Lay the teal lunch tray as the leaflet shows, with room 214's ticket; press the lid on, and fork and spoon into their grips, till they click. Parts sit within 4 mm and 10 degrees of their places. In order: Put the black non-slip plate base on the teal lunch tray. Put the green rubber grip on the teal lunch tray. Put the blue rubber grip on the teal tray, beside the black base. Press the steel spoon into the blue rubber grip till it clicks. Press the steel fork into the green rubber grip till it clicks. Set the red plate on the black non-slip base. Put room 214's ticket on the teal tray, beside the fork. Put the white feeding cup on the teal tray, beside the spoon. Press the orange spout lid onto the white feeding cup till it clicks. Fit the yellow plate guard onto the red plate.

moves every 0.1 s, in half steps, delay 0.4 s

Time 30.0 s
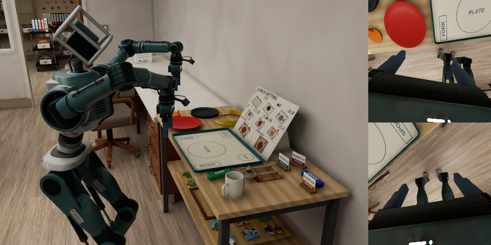C521 R480644590500600500489500401110e448567527 L488624707501600500489500401110e418573735

hold
R500498489500506500500 L504502511
R501496470500516500500 L508506527500502500500
R503494439500530500500 L515516556502504499500
R503492407500546500460 L522524586502508499460
R504492385500556500460e446492424 L524530604502508499460
R505494376500562500460e439494425 L520536614504510499460
R504498375500564500460e441512424 L510544618504510500460
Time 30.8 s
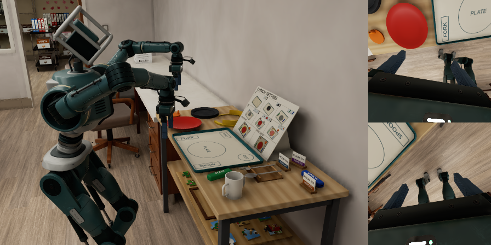C521 R481644585500600500481500402110e446567525 L490625712501600500488500401110e418574735

R503504373498564501467e445534422 L498552614504510500460
R503510373498564501500e446550424 L485558608504510499466
R504516375500564500500e447554432 L472562602504510499500
R505522376500562500500e450558442 L459568595504510499500
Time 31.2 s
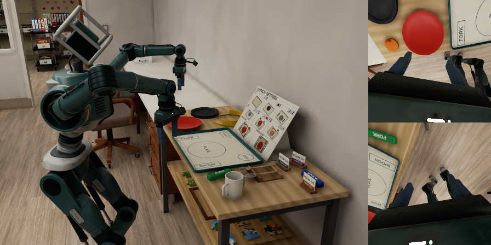C521 R481642561500600500441501419079e436566509 L494632735501600501481502402078e419580737

R504530375498562501500e452554452 L447574591504508499500
R503536379498560501500e458552462 L442576578503508501500e460626513
R503540379498560501500 L434580570503510501500e460632502
R503542383500558500500 L431576567503508501500e463610493
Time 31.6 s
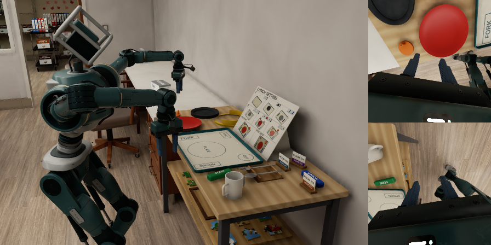C521 R482645533500600501410500456050e423575492 L490644758502600503474504404042e416588740

R503542390500556500500e477534483 L426572564504506500500e462582491
R502538409498546501500e485532489 L438560551
R502528437498532501500e493522494 L457542533503504501500
R503514469499516498500 L479520519
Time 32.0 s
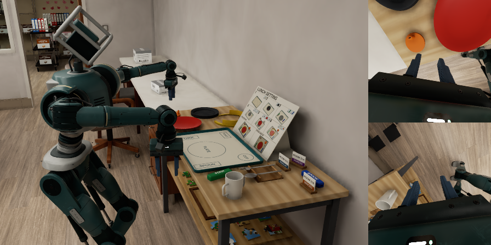C521 R483653507499600500400499500050e414586483 L477661775503600505468505406040e408613743

R501504487499506498500
hold
hold
R501500502 L500500500
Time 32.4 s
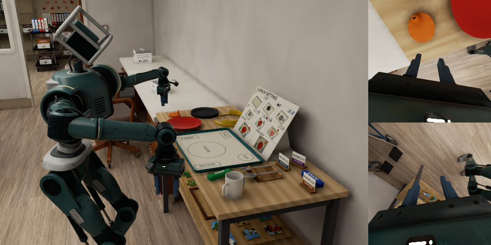C521 R483660490499600501405499530050e410592481 L466672784503600506464506407040e401626741

hold
hold
R501500502
hold
hold
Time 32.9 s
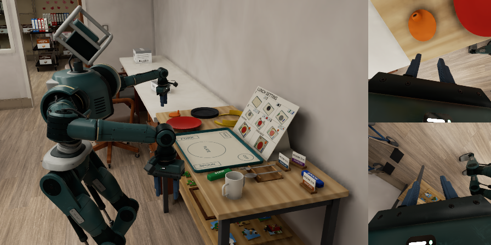C521 R483660489500600500405500531050e410593480 L465673785502600506464507407040e401626741

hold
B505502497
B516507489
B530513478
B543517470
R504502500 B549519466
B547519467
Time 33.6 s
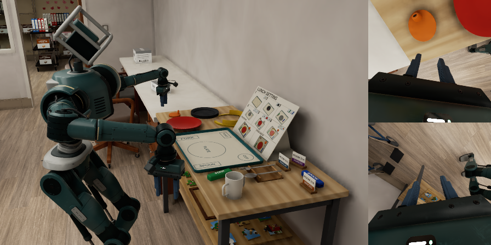C521 R483660489500600500405500531050e410593481 L466672785503600506464507407040e402626741

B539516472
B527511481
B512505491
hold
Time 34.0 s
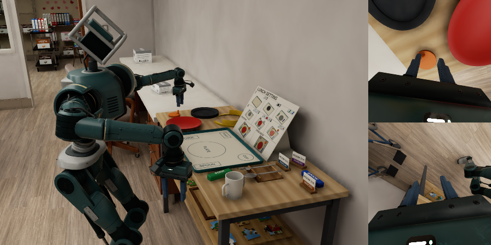C521 R491660486500600500408500539050e417593483 L497673782503600506457507410040e429626744

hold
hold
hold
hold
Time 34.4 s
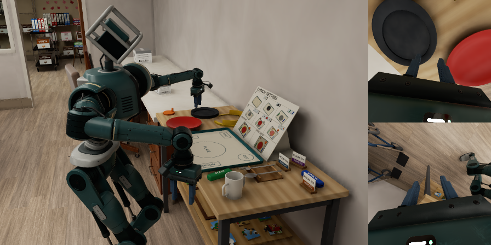C521 R496660483500600500410500544050e422593485 L521673777503600506451507413040e451626744

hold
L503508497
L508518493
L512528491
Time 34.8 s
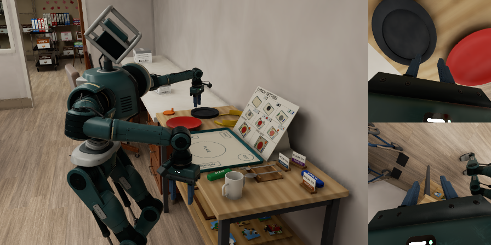C521 R495660483500600500410500544050e422593485 L520673778503600506451507413040e450626744

L514534492501500497500
L511538494
L506540498
L503540501
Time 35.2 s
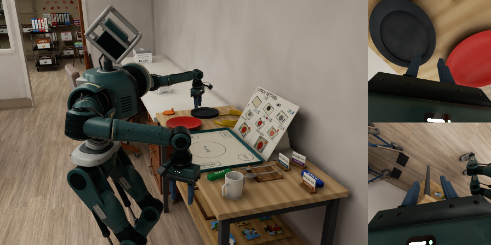C521 R495660483500600500410500544050e422593485 L521675777503600506451507413040e450626744

L501542502
L501538502
L503532501
L501522502
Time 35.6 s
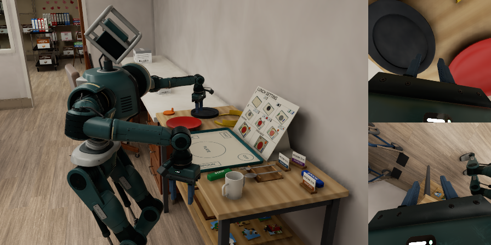C521 R495660483500600500410500544050e422593485 L523683776504600506451508413040e452628743

L500512500
L500504500
hold
hold
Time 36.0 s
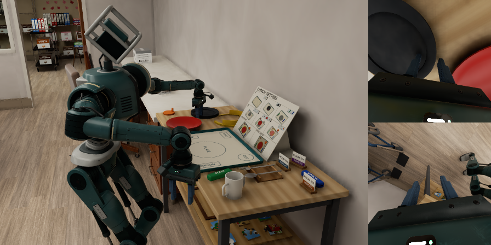C521 R495660483500600500410500544050e422593485 L524691776504600506451508413040e453631742

L500504500500502500460
hold
hold
hold
hold
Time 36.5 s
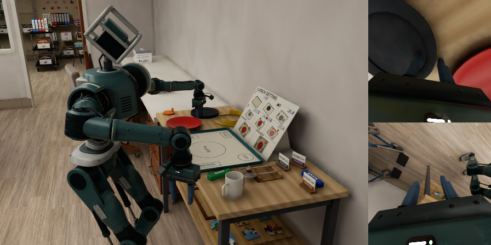C521 R495660483500600500410500544050e422593485 L524692776504600507451508413040e453631741

hold
hold
hold
L500494500
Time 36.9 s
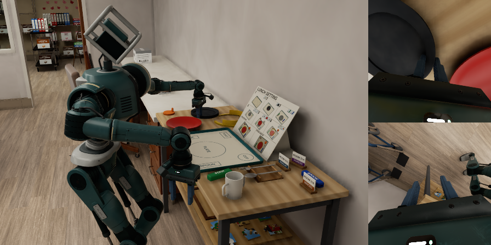C521 R495660482500600500410500544050e422593485 L524691776505600507451508413020e453631741

L499478496499504503500
L500454477499518503500
L504436454500534500500
L505434428501554502500
L506444408500568504500
L506454397500576504500
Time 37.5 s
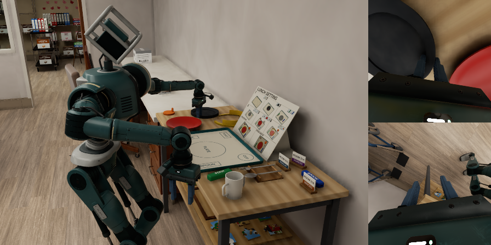C521 R496660483500600500410500544050e422593485 L523690776504600506449507414020e453631742

L507464393499580503500
L506476391498580501500
L506488391498578501500e508484503
L504498392496578501500e515474505
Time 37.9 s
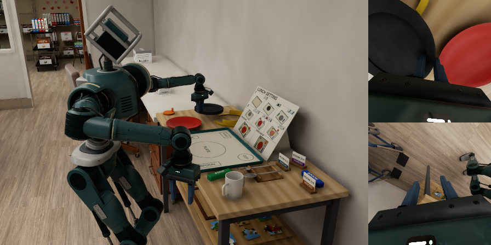C521 R495660483500600500410500544050e422593485 L524678761503600504421505439020e449628743

L506504391496580501500e523466504
L508510397496576500500e531456503
L509514398497574497500e539430502
L507516416497562497500e549384499
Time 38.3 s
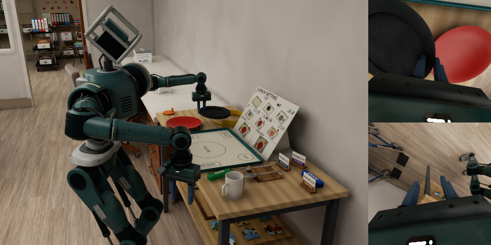C521 R495660483500600500410500544050e422593485 L525673738502600502400502494020e449626744

L505512434496548495500
L506512442497540497500e556396472
L506512438495544498500e559428465
L509518422495556498500e564450459
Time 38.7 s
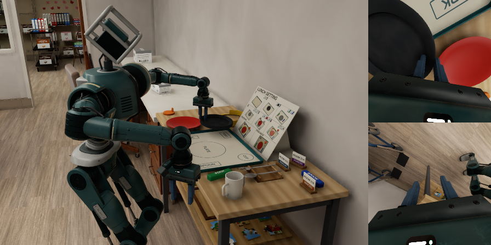C521 R495660483500600500410500544050e422593485 L526675715501600499413501550020e456614745

L509522405496570495500e576466446
L509522398496574495500e574474442
L507520405494568496500
L505516428494552496500
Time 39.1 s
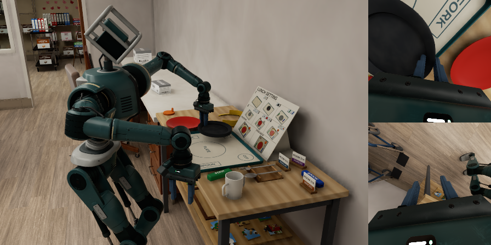C521 R495660483500600500410500544050e422593485 L526679701500600497436502577020e469590740

L503510452494536496500
L504502477495516498500
L503498492497504499500
hold
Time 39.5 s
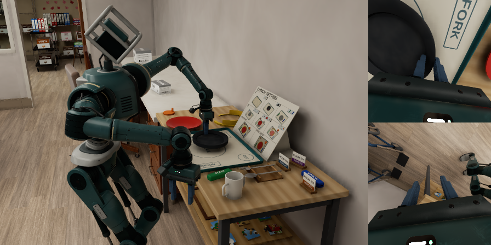C521 R495660483500600500410500544050e422593485 L527684680500600496484504599020e486584727

hold
L497504499496500500500
L495512498e504498494
L494520496496500500500e513492482
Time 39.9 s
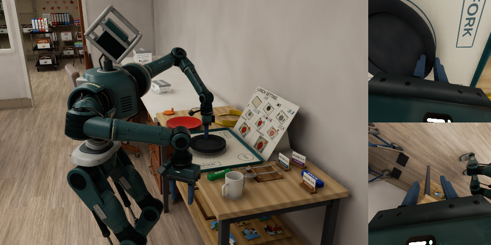C521 R495660483500600500410500544050e422593485 L527685674500600494501506600020e490584723

L496522495496500500500
L497518497
L497510499
hold
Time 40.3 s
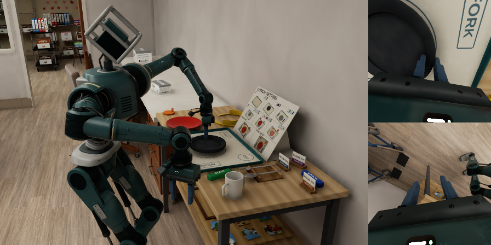C521 R495660483500600500410500544050e422593485 L527687674500600493501507600020e490584722

L500500500500500500518
hold
hold
L500502500498500501500
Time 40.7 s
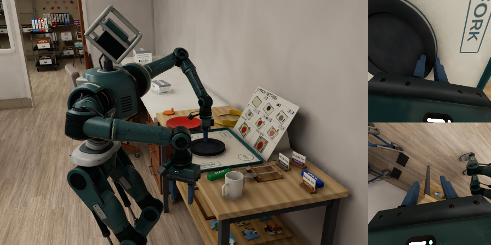C521 R495660483500600500410500544050e422593485 L526691673501600491500509600020e492584720

hold
hold
hold
L500490500
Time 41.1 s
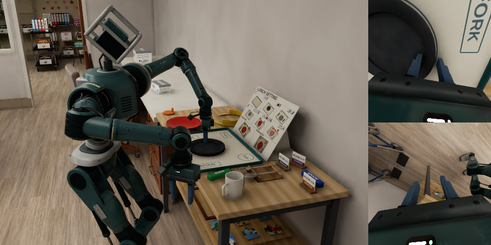C521 R495660483500600500410500544050e422593485 L526691673501600492501508600038e493584720

L498476501
L498452501
L501432502
L502420499
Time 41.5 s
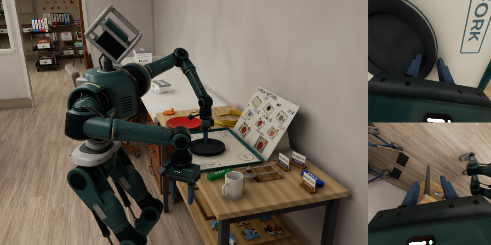C521 R495660483500600500410500544050e422593485 L526691673500600491501509600038e492585720

L500416500
L499434498
L500458500
L500482500
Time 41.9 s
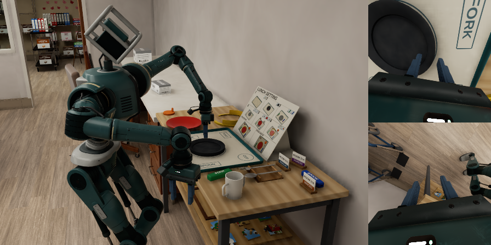C521 R495660483500600500410500544050e422593485 L526682673501600491501509600038e488581724

hold
hold
hold
L501500502
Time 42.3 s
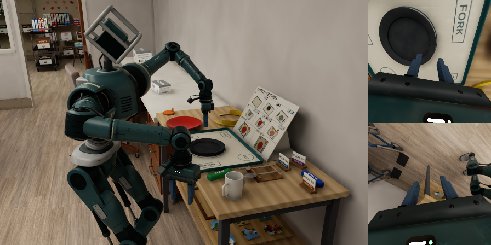C521 R495660483500600500410500544050e422593485 L526668673501600491501509600038e482577727

L503498507500498500500
L504496516501494497500
L504494526501490497500
L502492533502488499500e479500517
L504492539501486497500e475500518
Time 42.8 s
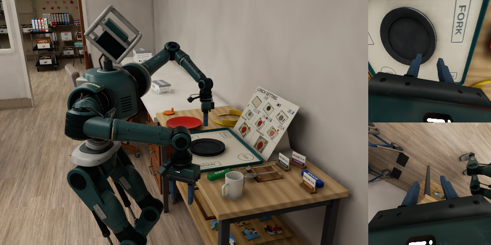C521 R495660483500600500410500544050e422593485 L526667673500600491501509600038e482577727

L504492544501484497500
L501494547500480500500
L497496548500480500500
L494500547500480500500e462524529
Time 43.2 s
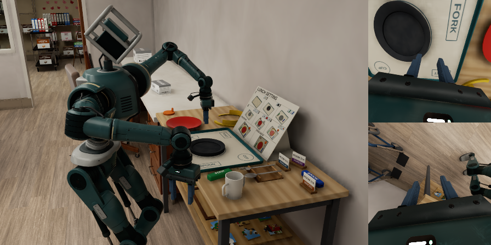C521 R495660483500600500410500544050e422593485 L527665679502600492493508599038e478577730

L493504543496478501500e463528527
L491510538494478502500e465538526
L487514528494480502500e467548525
L486518518493482505500e474554521
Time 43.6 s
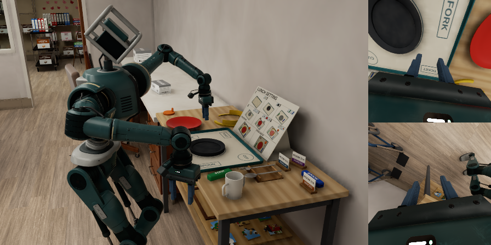C521 R495660483500600500410500544050e422593485 L527664690505600492479508597038e471581736

L487524505491484505500e480560516
L489528493492486507500e489566511
L490528480490490508500e498568505
Re500500500 L494528466490492508500e504572499
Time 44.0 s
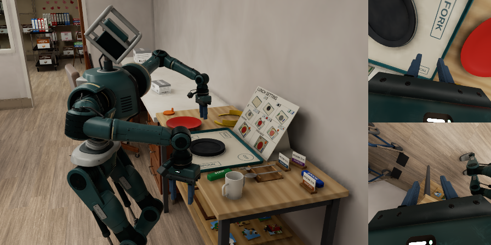C521 R495660483500600500410500544050e422593485 L525666697505599489463512592038e463589742

L498524454489496506500e515570490
L503522441491502505500e526568484
L503522435494504507500e535562478
L508510431496506506500e543554471
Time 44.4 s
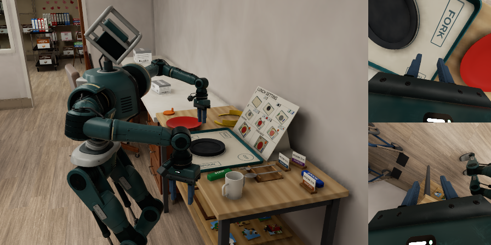C521 R495660483500600500410500544050e422593485 L523672695500598481454517587038e460603745

L508504426497510503500e546546468
L510500426500514500500e550534464
L512494425502514499500e554526461
L512488429504514499500e556520455
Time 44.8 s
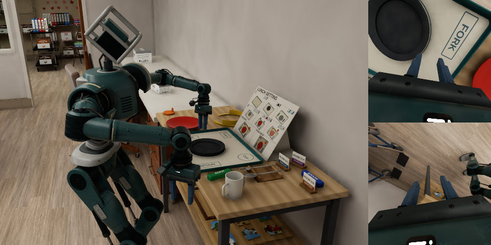C521 R495660483500600500410500544050e422594484 L523677682496597476454519587038e465618742

L512484436506514498500e554510456
L511482438509516495500e552502457
L509480445509514495500e548494458
L509478452510514492500e545490460
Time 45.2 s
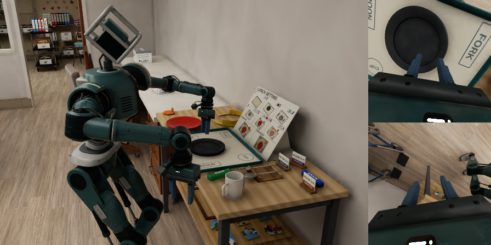C521 R495660483500600500410500544050e421594484 L526676666492597477462519591038e476626733

L510478460510512492500e540486464
L510480464510510492500e533488468
L508482471508508493500e527490470
L506486476507506495500e522484479
